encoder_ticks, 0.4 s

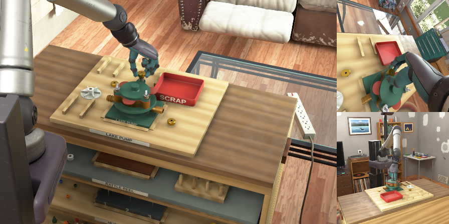R joints -6 41 -39 96 8 26 37, 563 -246 135, -6 9 -99, 45 -89 -11, 19, tips 16 29 124, 24 64 125, 6 63 125, -10 42 57, -22 41 52. Torso joints 787. Camera -941 -431 1107, 80 5 -60, 9 -100 3
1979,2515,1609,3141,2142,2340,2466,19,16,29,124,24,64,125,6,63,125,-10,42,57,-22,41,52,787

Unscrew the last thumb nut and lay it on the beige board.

2442,2432,2114,3163,2179,2246,1790,4,16,45,119,23,56,123,6,56,122,-11,42,56,-21,42,51,785
